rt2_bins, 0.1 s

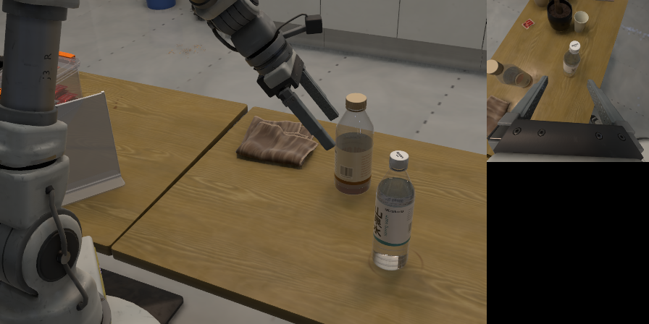R 487 167 263, 52 -28 -81, -48 -88 0, 80. Camera 110 -642 801, 23 80 -56, 95 -31 -6

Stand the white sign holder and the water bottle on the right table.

0 132 124 125 127 127 126 0
